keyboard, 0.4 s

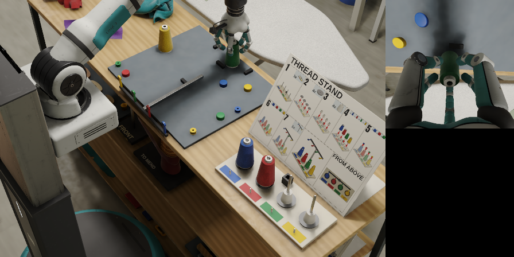R 138 1325 1604, 0 100 0, 25 0 97, 54, tips 0 -35 147, 33 -11 146, 21 28 146, -20 28 147, -33 -11 146. Base. Camera 2259, 0 74 67, 100 0 0

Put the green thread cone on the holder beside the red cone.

> x14 thumb 0 8 0 index -7 2 0 middle -5 -7 0 ring 6 -7 0 little 8 3 0
